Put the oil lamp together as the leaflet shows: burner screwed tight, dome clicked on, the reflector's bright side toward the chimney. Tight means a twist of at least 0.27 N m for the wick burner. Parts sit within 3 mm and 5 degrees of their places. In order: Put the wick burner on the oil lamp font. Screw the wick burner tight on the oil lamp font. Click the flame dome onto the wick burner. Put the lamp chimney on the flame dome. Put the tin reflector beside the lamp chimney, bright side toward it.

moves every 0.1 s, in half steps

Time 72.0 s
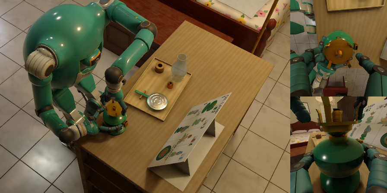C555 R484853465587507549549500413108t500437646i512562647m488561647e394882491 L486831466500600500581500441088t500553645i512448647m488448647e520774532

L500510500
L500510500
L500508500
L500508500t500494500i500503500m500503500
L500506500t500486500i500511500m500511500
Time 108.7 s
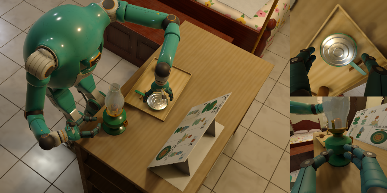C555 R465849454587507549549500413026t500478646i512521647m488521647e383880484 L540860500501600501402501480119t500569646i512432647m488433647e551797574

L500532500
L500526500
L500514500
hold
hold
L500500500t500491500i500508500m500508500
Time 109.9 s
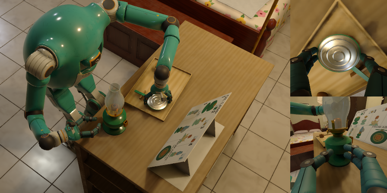C555 R465849454587507549549500413026t500478646i512521647m488521647e383880484 L540864500501600501402501481106t500563645i512440647m488439647e551800573

Li500504500m500497500
Lt500497501i500501500m500502500
Lt500492502i500503501m500507501
Lt500489502i500506501m500509501
Lt500491501i500508501m500507501
Li500509501m500507501
Lm500508501
hold
Lt500491501i500508501m500507501
hold
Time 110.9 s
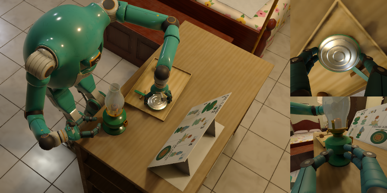C555 R465849454587507549549500413026t500478646i512521647m488521647e383880484 L540864500501600501402501481103t500561646i512442647m488441647e551800573

R500488500 L500488500497500499500
R502468499502498503500e507494478 L500468500496500498500
R507442493506496508500e512488446 L499444498488504493500
R516418481510496515500e516476409 L497424492478508489500
R527406472514494520500e525462381 L494416485468512481500
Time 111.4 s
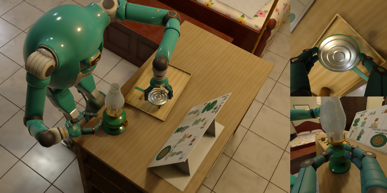C555 R468834451585511552551509414026t500478646i512521647m488521647e385877472 L540851499507599488401505484103t500561646i512442647m488441647e552795578

R539406461517492525500e537444370 L494416473461514475500
R551416458519494528500e548432372 L491428462459516472500
R565422460518494529500 L491434451457516469500
R581438474519494531500 L489446442457514469500
R595458493519496531500 L490450432459514468500
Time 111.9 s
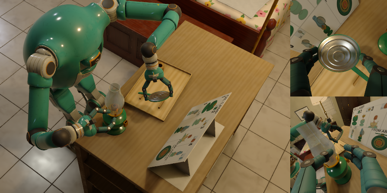C555 R485814442576524560550537422026t500478646i512521647m488521647e399858439 L538832485529581449405529491103t500561646i512442647m488441647e553789583

R603484512516498530500 L487460429462512470500
R606502527515498529500 L487466429466510472500
R602512532513498525500 L490472439475508478500
R596514534510500522500e578480500 L493480458487504487500
R578512529507500514500 L496488476493502493500
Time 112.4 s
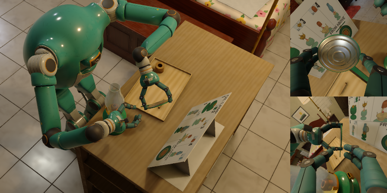C555 R512815449568534565540557428026t500478646i512521647m488521647e420847432 L535824469539561431411545490103t500561646i512442647m488441647e551791574

R554510522504500509500 L498494489
R531508513 L499498496497500499500
R513504505
R504502502
R501500502 L500500500
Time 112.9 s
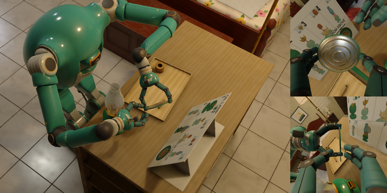C555 R517817451567536565538559429026t500478646i512521647m488521647e426845433 L535823468539560430412545489103t500561646i512442647m488441647e551791573

hold
hold
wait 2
R517510510
R536520521
R543524531
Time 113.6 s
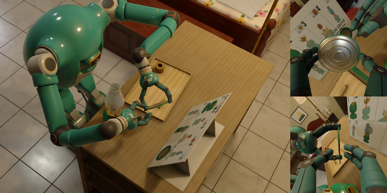C555 R522819454567535565538559429026t500478646i512521647m488521647e428846434 L535823468539560430412545489103t500561646i512442647m488441647e551791573

R538520534t500505500i500496500m500495500
R530516530t500506500i500495500
R522512521t500506500i500495500m500495500
R512506511t500506500i500495500m500494500
Rt500506500i500495500m500495500
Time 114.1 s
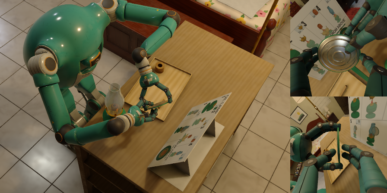C555 R529823460567535565538559429012t500486646i512515647m488514647e433848437 L535823468539560430412545489103t500561646i512442647m488441647e551791573

Rt500506500i500495500m500494500
Rt500506500i500495500m500494500
Rt500506500i500495500m500494500
Rt500501500i500494500m500497500
Rt500505497i500496498m500495498 Lt500494501i500506501m500505501
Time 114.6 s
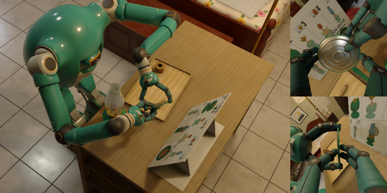C555 R529823460567535565538559429002t500490647i512509648m488509648e433848437 L535823468539560430412545489103t500561646i512442647m488441647e551791573

Rt500515492i500490495m500488494 Lt500498500i500502500m500502500
Rt500524486i500484491m500482490 L498496504t500501500i500499500m500499500
Rt500526485i500482491m500480490 L491486518t500502500i500498500m500498500
Ri500482491 L483474536t500503500i500496500m500496500
Rt500524486 L481464561t500505500i500494500m500494500
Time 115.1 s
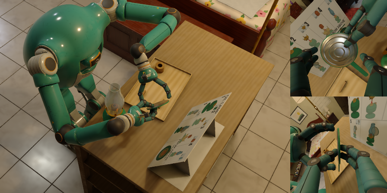C555 R529823460567535565538559429000t500492645i512509646m488508646e433848437 L533820474539560430412545489110t500565646i512439647m488438647e551789576

R498498501 L488466581t500507500i500491500m500492500
R497482499497496495500 L512492584e509484584
R493464497494492487500 L533518577e507498595
R480450489489484476500 L536526556
R463446482482476466500 L524520532i500499500
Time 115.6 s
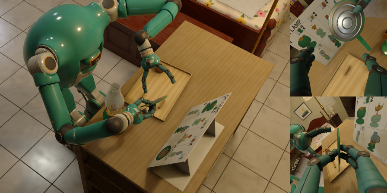C555 R525814459565531569551548429000t500492645i512509646m488508646e433845436 L538820493539559430412545489124t500571646i512431647m488430647e553787597

R446460471479472459500e493498493 L513514515
R436476466480470453500 L505506507
R429490464480472453500
R425496464481476455500
R426498466487482463500
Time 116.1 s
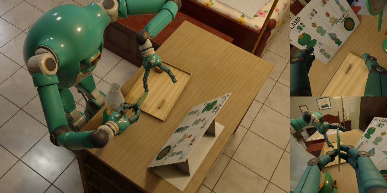C555 R507809450558519579580508440000t500492645i512509646m488508646e428847435 L539821494539560430412545489124t500571645i512430647m488430647e553788600

R431498467491488477500
R449498475495492489500
R467498484
R483498492
R493500497
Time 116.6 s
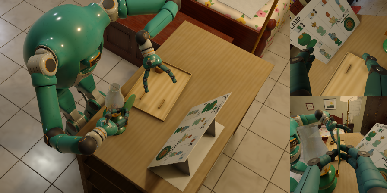C555 R496808445556518581583499443000t500492645i512509646m488508646e421848433 L539821494539560430412545489124t500571645i512430647m488430647e553788600

hold
R500500500
hold
hold
R500500500
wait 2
R494506509501508497500
R489510515501512497500
R487514513501510497500 L500500500
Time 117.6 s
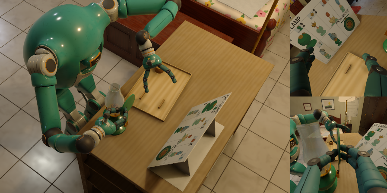C555 R495810447560517579580499440000t500492645i512509646m488508646e418851435 L539821494539560430412545489124t500571646i512430647m488430647e553788600

R491514508
R498516504
R501516502
R500516500
R498516501e501512512
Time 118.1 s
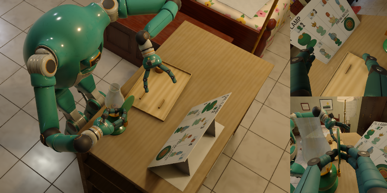C555 R494814448561516577579498438000t500492645i512509646m488508646e415855437 L539821494539560430412545489124t500571646i512430647m488430647e553788600

R500520500
R500524500
R500524500
R500520500500502500500
R500514500
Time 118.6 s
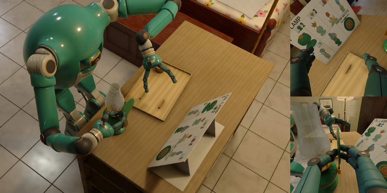C555 R494819448562516577578498438000t500492645i512509646m488508647e414858440 L539821494539560430412545489124t500571645i512430647m488430647e553788600

R500508500
Ri500481490
hold
hold
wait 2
R500500500499498498500
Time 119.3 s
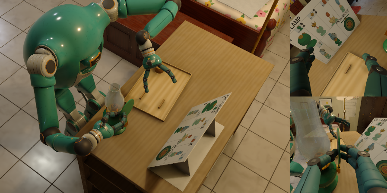C555 R494821448562516577578498438000t500492645i512509646m488508647e414858441 L539821494539560430412545489124t500571645i512430647m488430647e553788600

R498500501498496497500t500518491i500486493m500485493
Rt500506497i500495498m500495498
Rt500499500i500501500m500501500
Rt500498500i500502500m500502500
Rt500497500i500503500m500503500
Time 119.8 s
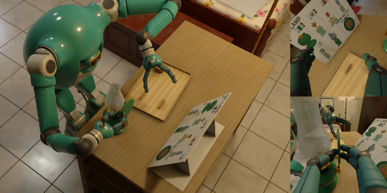C555 R494821448561516578579496439004t500490646i512511647m488510647e414858441 L539821494539560430412545489124t500571645i512430647m488430647e553788600

Rt500496500i500504500m500504500
Rt500495500i500504500m500504500
Ri500502500
Ri500501500
hold
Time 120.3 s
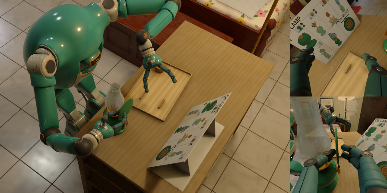C555 R494821448561516578579496439013t500485646i512514647m488514647e414858441 L539821494539560430412545489124t500571645i512430647m488430647e553788600

R498500497
R487498485
R476494468
R464488454
R456484446t500496500i500504500m500504500
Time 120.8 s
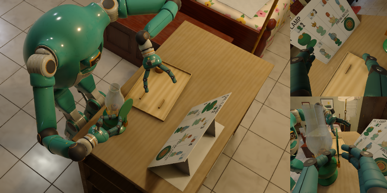C555 R488819440561516578579496439013t500484646i512514647m488514647e412856438 L539821494539560430412545489124t500571645i512430647m488430647e553788600

R453476442t500493500i500507500m500507500e465464466
R454470444t500494500i500506500e462456463
R457464447e475458466
R461464454e477458470
R472472466e476462475
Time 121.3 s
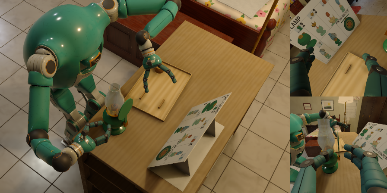C555 R476810426561516578579496439026t500478646i512521647m488521647e404845429 L539821494539560430412545489124t500571645i512430647m488430647e553788600

R483482478e480472485
R490490490e490484492
R497496495
hold
hold
hold
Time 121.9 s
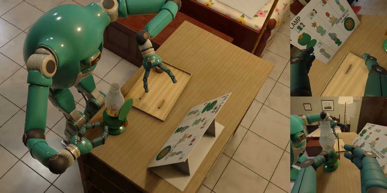C555 R474808424561516578579496439026t500478646i512521647m488521647e401841427 L539821494539560430412545489124t500571645i512430647m488430647e553788600

hold
hold
R513512515t500502499i500498499m500498499
R527524532t500509497i500493498m500493498
R539536546501500502500t500502499i500498499m500498499
R547540555502500503500t500508497i500494498m500493498
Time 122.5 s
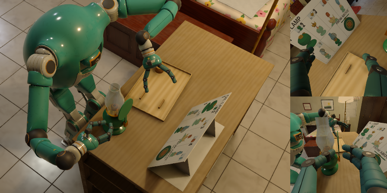C555 R481814432561516578579497439017t500483644i512517645m488517646e402846430 L539821494539560430412545489124t500571645i512430647m488430647e553788600

R552538562t500499502i500500501m500499501
R550530563t500503500i500497500m500497500
R541520552t500510497i500492498m500492498
R530510540t500501500i500499500m500499500
R521506531t500496502i500503501m500503501
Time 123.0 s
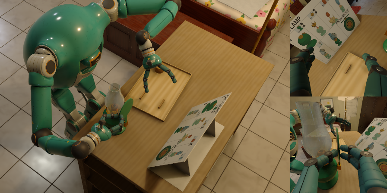C555 R492820446560517578579498439006t500489643i512512645m488512645e406853435 L539821494539560430412546489124t500571646i512430647m488430647e553788600

R517504525i500505502
R509502513
hold
R500500500t500499500
Rt500504500i500497500m500497500
Rt500505500i500496500m500496500
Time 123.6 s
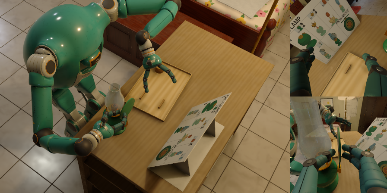C555 R494821448560517578579498439014t500485645i512515646m488515646e407854436 L539821494539560430412545489124t500571645i512430647m488430647e553788600

Rt500505500i500496500m500496500
Rt500505500i500496500m500496500
Rt500505500i500496500m500496500
Rt500505500i500496500m500496500
Rt500505500i500495500m500496500
Rt500504498i500498499m500498499
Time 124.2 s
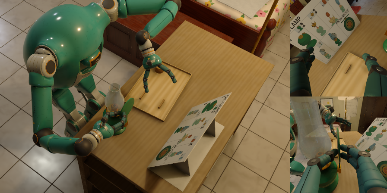C555 R494821448560516578579498439002t500491646i512510647m488510647e407854436 L539821494539560430412545489124t500571645i512430647m488430647e553788600

Rt500511494i500492496m500492496
Rt500518489i500486493m500486493
Rt500520488i500484492m500484492
Rt500519489
hold
hold
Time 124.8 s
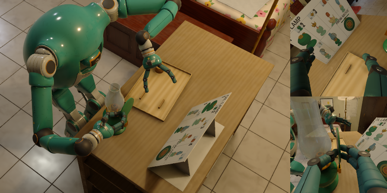C555 R494821448560516578579498439000t500493645i512509646m488509646e407854436 L539821494539560430412545489124t500571645i512430647m488430647e553788600

R498502497502500499500
R498502494505500497500
R498502494505500497500
R497502495503500498500
R498502497
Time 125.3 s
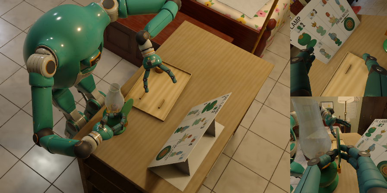C555 R493821447561513578579498439000t500493645i512509646m488509646e407855437 L539821494539560430412545489124t500571645i512430647m488430647e553788600

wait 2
Rt500514493i500488495m500488495
Rt500505498i500496499m500496499
Rt500499500i500501500m500501500
Rt500498500i500502500m500502500
Rt500497500i500503500m500503500
Rt500496500i500504500m500504500
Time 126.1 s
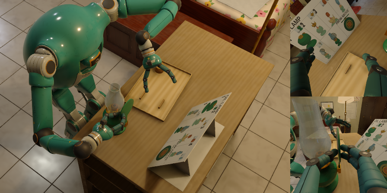C555 R493821447561513578579498439005t500490645i512512646m488512646e407855437 L539821494539560430412545489124t500571646i512430647m488430647e553788600

Rt500492500i500507500m500507500
Ri500505500m500504500
Rt500495500i500503500m500503500
hold
R498500497t500499500
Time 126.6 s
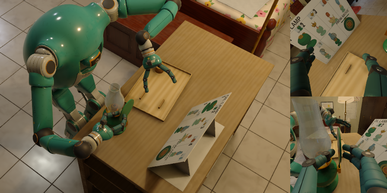C555 R493821447561513578579498439018t500482645i512517646m488517646e407855437 L539821494539560430412545489124t500571646i512430647m488430647e553788600

R486498480
R473494460
R462488444
R456482433t500495500i500505500m500505500
R454472430t500494500i500506500m500506500
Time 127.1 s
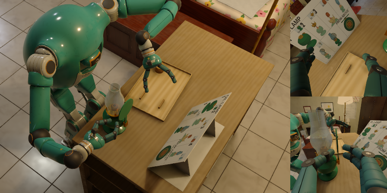C555 R484818433561513578579499439022t500480645i512519646m488519646e404851434 L539821494539560430412545489124t500571645i512430647m488430647e553788600

R456466436
R467468452
R477476467
R488488482
R496494491
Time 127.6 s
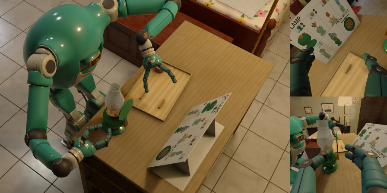C555 R477811423561513578579498439030t500476645i512523647m488523646e402843428 L539821494539560430412545489124t500571645i512430647m488430647e553788600

hold
hold
hold
hold
hold
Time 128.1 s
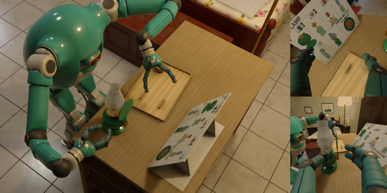C555 R477811423561513578579498439030t500476645i512523647m488523646e402843428 L539821494539560430412545489124t500571645i512430647m488430647e553788600

hold
hold
hold
hold
hold
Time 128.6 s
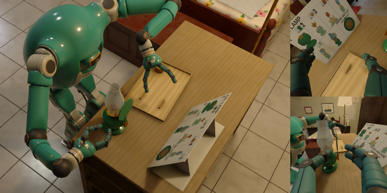C555 R477811423561513578579498439030t500476645i512523647m488523646e402843428 L539821494539560430412545489124t500571646i512430647m488430647e553788600

done
